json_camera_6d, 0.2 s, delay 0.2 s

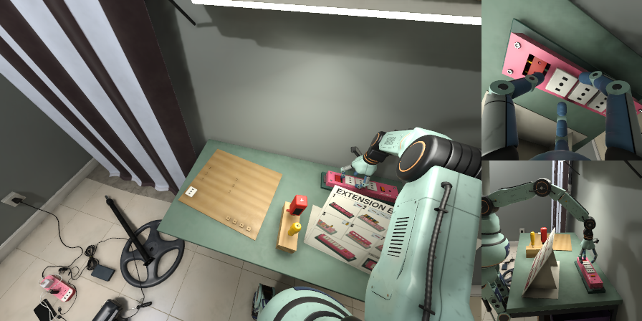R 548 87 838, 2 60 80, 95 23 -20, 63, tips 0 -40 146, 34 19 146, -34 20 147. Base. Camera 803, 0 -61 -79
{"arm": {"position": [0.548, 0.087, 0.838], "rotation": [0.304, -0.764, 0.570, 0.952, 0.232, -0.198], "gripper": 0.063, "thumb": [0.000, -0.040, 0.146], "index": [0.034, 0.019, 0.146], "middle": [-0.034, 0.020, 0.147]}, "base": [0.000, 0.000, 0.000]}

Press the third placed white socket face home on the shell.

{"arm": {"position": [0.559, 0.090, 0.836], "rotation": [0.304, -0.764, 0.570, 0.952, 0.232, -0.198], "gripper": 0.063, "thumb": [0.000, -0.039, 0.146], "index": [0.034, 0.019, 0.146], "middle": [-0.035, 0.020, 0.147]}, "base": [0.000, 0.000, 0.000]}
